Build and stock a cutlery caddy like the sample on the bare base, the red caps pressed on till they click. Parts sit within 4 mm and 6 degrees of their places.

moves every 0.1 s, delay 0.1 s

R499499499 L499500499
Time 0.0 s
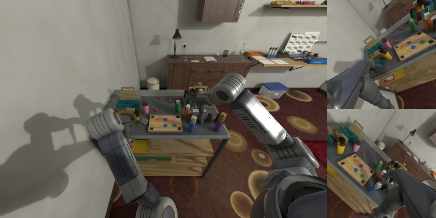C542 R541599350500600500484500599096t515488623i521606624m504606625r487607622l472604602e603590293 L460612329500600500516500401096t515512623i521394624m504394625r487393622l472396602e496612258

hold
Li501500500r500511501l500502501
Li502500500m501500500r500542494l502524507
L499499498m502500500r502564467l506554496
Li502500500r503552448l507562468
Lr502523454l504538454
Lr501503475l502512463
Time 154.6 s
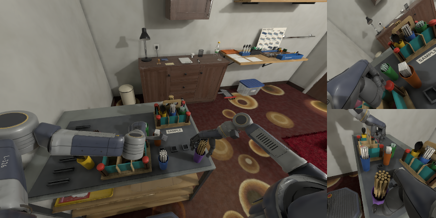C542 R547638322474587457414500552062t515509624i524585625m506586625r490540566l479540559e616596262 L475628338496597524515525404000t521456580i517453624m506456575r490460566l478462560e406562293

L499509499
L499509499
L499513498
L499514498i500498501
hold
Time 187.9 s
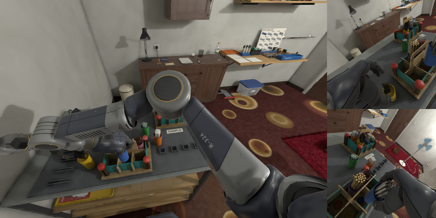C542 R456611311498600508593499536041t516518624i524574625m506574625r490543556l478542551e506540303 L404616313534594494481501402058t515490624i524417625m506417625r490460566l479461560e378586215

R500504500500502501500e495503498
Re498501499
hold
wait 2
Rt500512498
R502498499 L502499500
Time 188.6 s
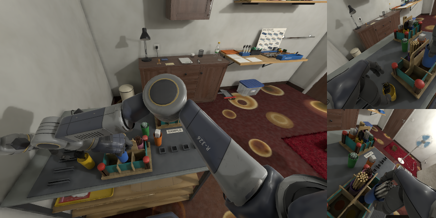C542 R455613311497600508594500533041t516518624i524574625m506574625r490543556l478542551e504542302 L404617313534594494481501402058t515490624i524417625m506417625r490460566l479461560e378586215

hold
R502499499 L502499499
hold
hold
R501507503499500499500 L502508499499500500500t500502500i500498500m500498500
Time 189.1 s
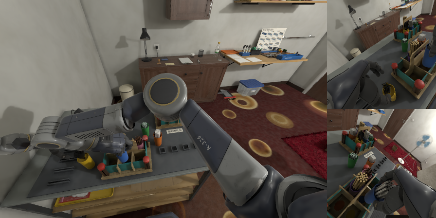C542 R455613311497600508594500533041t515518624i524574625m506574625r490543556l478542551e504541302 L405616313533594494481501402058t515490624i524417625m506417625r490460566l479461560e378586215

R501515507498500498500 L503518499
R501520506 L502523499e504510499
R501522502 L501525499e505510498
R501523500 L501526499e505511498
R502522499 L502525499500500500500e506513499
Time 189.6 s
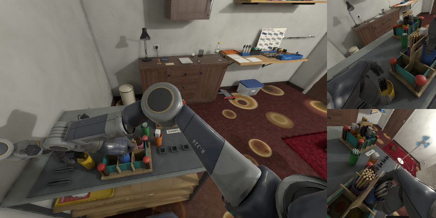C542 R455623313499600506594499533041t515518624i524574625m506574625r490543556l478542551e502547302 L405628313534594493481500402061t515491624i524415625m506415625r490460566l479461560e380590215

R502520500 L501523499e506513500
R501517500 L501520499e505511500
R501514500 L502511499
R501510500 L501503499
R501506499 L501499499
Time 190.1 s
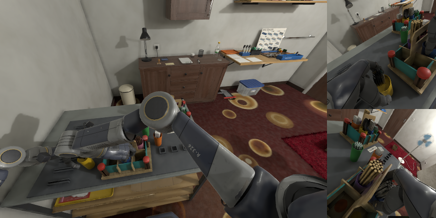C542 R455632314499600506594499533041t515518624i524574625m506574625r490543556l478542551e501553302 L405638313534594493481500402062t515491624i524415625m506415625r490460566l479461560e383596214

hold
hold
hold
Rt500509499i499496499m500496499 Lt500496500i500504500m500504500
Rt500503500i500498500m500498500 Lt500495500i500505500m500505500
Rt500499500i500501500m500501500 Li500505500m500505500
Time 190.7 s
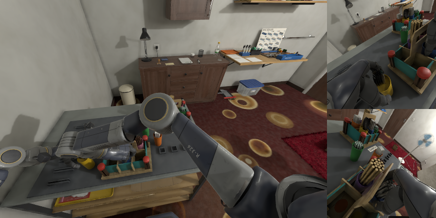C542 R455633314499600507594499533041t515518624i524574625m506575625r490543556l478542551e500554302 L405638313534594493481500402058t515490624i524417625m506417625r490460566l479461560e383596214

Rt500498500i500502500m500502500 Lt500496500i500505500m500505500
Rt500497500i500503500m500503500 Lt500496500i500505500m500505500
Rt500496500i500504500m500504500 Lt500496500i500505500m500505500
Rt500494500i500507500m500507500r500498503l500499504 Lt500496500i500505500m500505500
Rr500497504l500499503 Lt500501500i500505500m500502500
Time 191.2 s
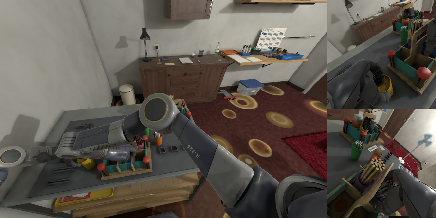C542 R455634314499600506594499533050t515514624i524579626m506579625r490543556l478542551e500554302 L405638313534594493481500402045t515484625i524424625m506424625r490460566l479461560e383596214

Rr500498507l501498506 Lt500499500i499501500
Rt500499500m500501500l500499503 Lt500493499i499502499m500502499r500500499l500500499
Rr500500504l500500503 Lt501487498i499503499m500504499r500500497l501500497
Rr500500502l500500502 Lt501487498i500504499m500505499
Rr500500502 Lt501488498i500506499m500506498r500500497l501499497
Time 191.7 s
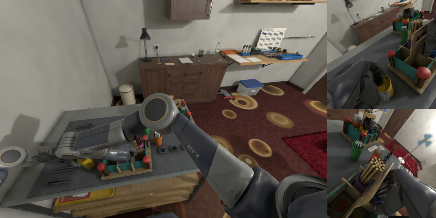C542 R455634314499600506594499533058t515510624i524583625m506583625r490540564l478540557e500554302 L405638313534594493481500402043t515483624i524425625m506425625r490460564l479461558e383596214

Rr500500502 Lm500507498r500500497l501500497
R502497499l501500501 Lr500500497
R502486500 Lr500500497l500500498
R501472500
R501461499e505478499 Lr500499497l500500498
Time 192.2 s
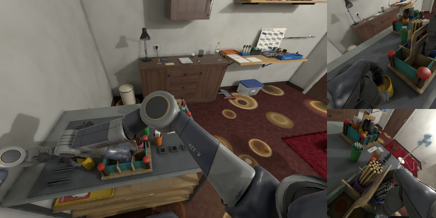C542 R455629314499600506594499533058t515510624i524583625m506583625r490540566l479540559e501553302 L405638313534594493481500402042t515483624i524426625m506426625r490460560l479461554e383596214

R502455499e506474498 L501497499
R503452502e507474498 L501486499r500499498l500499498
R504454507500498500500e510480501 L502474499500499500500
R509464520500493500500e516488508 L505463499500497500500r499499498
R515476534500489500500 L510456498500494500500
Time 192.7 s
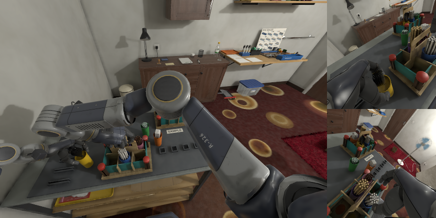C542 R456606317498600506593499536058t515510624i524583625m506583625r490540566l479540559e505540303 L405630313534594494482500402042t515483624i524426625m506426625r490459557l479460552e382593214

R518487543500487501500 L517458497500489500500r499499499l500499499
R519496547501486501500 L522465495500484500500e495479491
R520500548501485501500 L524474494500482500500
R519501547501485501500e526495511 L524481494500482500500
R518505546501486501500e523498510 L525487495500482499500
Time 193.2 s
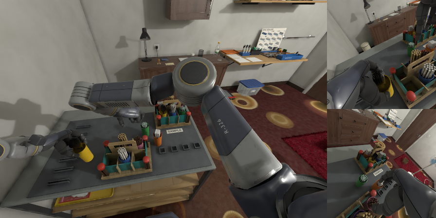C542 R465601341495600506581500559058t515510624i524583625m506583625r490540566l479540559e519536310 L415612312534594502508500400042t515483624i524426625m506426625r490458556l478459551e378582211

R517512543501487501500e521504510 L525491495500482499500
R515524536501489501500e516511510 L526493496500482500500
R512533527501491501500 L526494496500482500500
R507539516500494500500 L526494495500482499500
R503541507500497500500 L525495495500482499500
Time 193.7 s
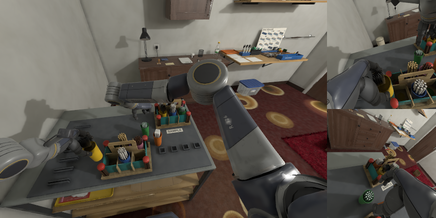C542 R473613361493600505567501575058t515510624i524583625m506583625r490540566l479540559e530539315 L428607310531594514541500409042t515483624i524426625m506426625r490458556l478459551e375576216

R502535502e495517503 L524499495500483500500
R502526499 L523504496500484500500
R501514498 L516512497500489500500e501500536
L508517498500495500500e502506514
L503512498e501506502
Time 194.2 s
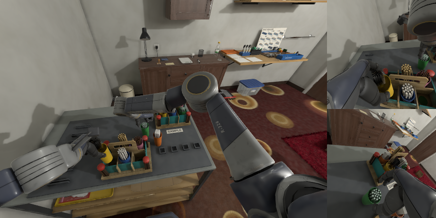C542 R473628362493600505566501576058t515510624i524583625m506583625r490540566l479540559e528548317 L438610308527594522563500422042t515483624i524426625m506426625r490458556l478459551e374574237

Le500502500
hold
hold
hold
hold
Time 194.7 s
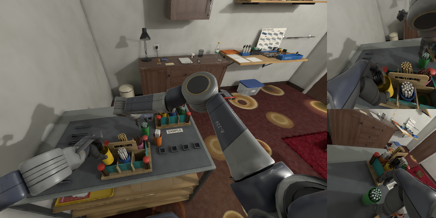C542 R473628362493600505565500576058t515510624i524583625m506583625r490540566l479540559e528548317 L438613308527594522563500423042t515483624i524426625m506426625r490458556l478459551e374576238

R501509499t500498500i500502500m500502500 L501507502
R501520499501500500500 L501516505499500501500
R501524500t500499500 L501521505
R501520500 L501523502e502509499
R501511499 L501523500e502508497
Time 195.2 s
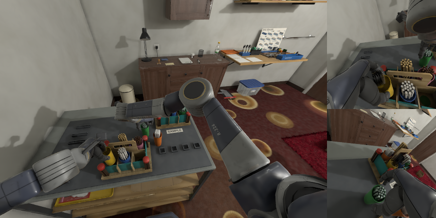C542 R473636363493600506566500576062t515508624i524585625m506585625r490540566l479540559e527552318 L438620310526594521563500423042t515483624i524426625m506426625r490458556l478459551e375579239

R502503498 L501522499
R502499499 L501520499
L501518500
L501514500
L501510500
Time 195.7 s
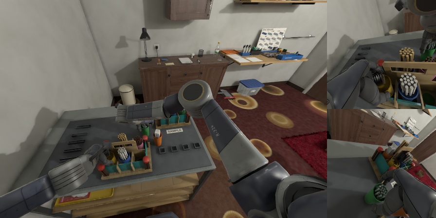C542 R473638362493600506565500576062t515508624i524585625m506585625r490540566l479540559e527554318 L438631311526594521563500423042t515483624i524426625m506426625r490458556l478459551e376584237

L501505499
hold
hold
hold
Rt500505500i500495500m500495500 L501501499t500494500i500503500m500503500
Lt499500500i500501500m500501500
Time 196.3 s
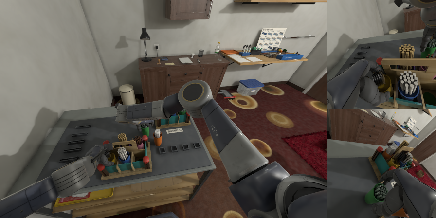C542 R473638362493600506565500576061t515509624i524585625m506585625r490540566l479540559e527554318 L438633311526594521563500423042t516483624i524426625m507426625r490458556l478459551e376586236

Rt500505500m500495500 Lt500502500i500498500m500499500
Rt500504500i500495500m500495500 Lt500503500i500497500m500497500
Rt500504500i500495500m500495500 Lt500503500i500496500m500496500
Rt500504500i500495500m500495500 Lt500505500i500493500m500493500r500501502l500501501
Rt500504500i500495500m500495500 Lr501503503l501503503
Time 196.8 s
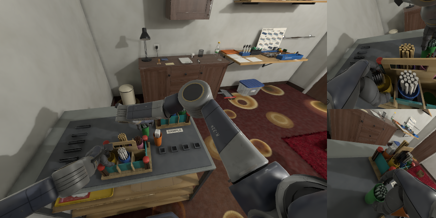C542 R473638362493600506566500576046t515516624i524577626m506577625r490540566l479540559e527554318 L438634311526594521563500423049t516486624i525422625m507422625r490458556l478459551e376586236

Rt500499500i500494500m500495500 Li499496500r500501506l501502505
Rt500500499i499499500m500499500
Rt500506499i499499499m500499499r500500499 Lt499500500r500500504
Rt501512499i499498499m500498499r500500497l500500498 Lr500500502l500499503
Rt501514498i500495499m500495498 Lr500500502
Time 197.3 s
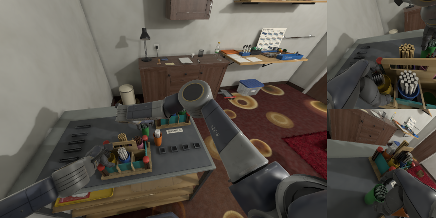C542 R473638362493600506566500576043t515516624i524574625m506575625r490540566l479540559e527554318 L438634311526594521563500423058t515490624i524417625m507417625r490460563l479461556e376586236

Rt501512499r500500497l500500497 Lr500500502l500500502
Ri499493499m500493498r500500497 Lr500500502l500500501
R501493499r500500497l501501498 L501492499r500500502l500500501e499494504
R501480499i499494499m500494499r500500497l501501498 L501479500l501500501e497489506
R501467499 L500467499e496484506
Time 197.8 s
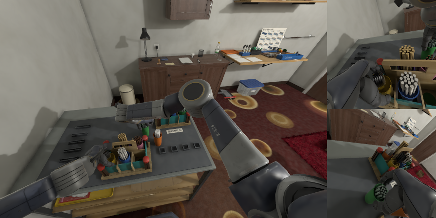C542 R473636362493600506566500576041t515517624i524574625m506574625r490540561l479540555e527553318 L438631311526594521563500423058t515490624i524417625m507417625r490460566l478460559e376585236

R501458499t500512498r500500497l500500498 L499457497500502501500e493476503
R503453498 L493454493500506502500e493470488
R506453495r500501497l500500498 L486458488500512503500e494469462
R513456490500501500500 L482469484500516504500
R521461482500502500500 L479481482500517505500
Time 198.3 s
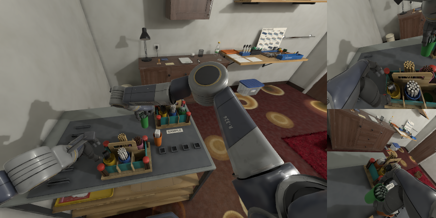C542 R474613361493600506566500575041t515517624i524574625m506574625r490541557l479541552e531541316 L433610307525595518553502415058t515490624i524417625m507417625r490460566l479461560e373572230

R530471476500502500500t501512498r499501499l500501499e531480498 L479491483500518505500
R537483472499503500500e538492502 L479496484500518505500
R538492468499503500500e538501504 L479498487500518505500
R535497464500504500500r500502499e534507504 L478499490500519505500
R523500459500504500500e518506502 L478500493500519505500
